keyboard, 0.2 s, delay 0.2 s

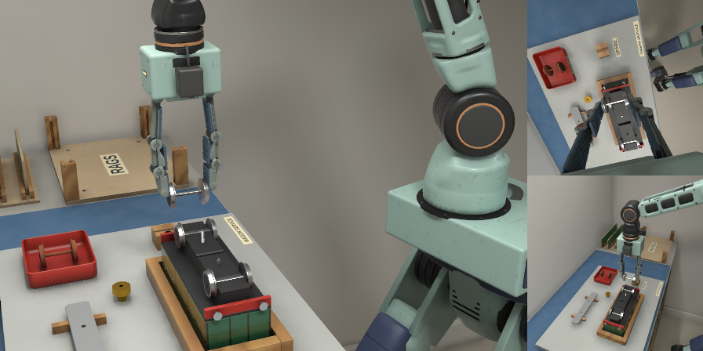R -109 381 944, 0 100 1, 93 -1 36, 53. Base. Camera 568, 0 37 93, 100 0 0

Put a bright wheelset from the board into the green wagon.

> d12 f9 s27 x5
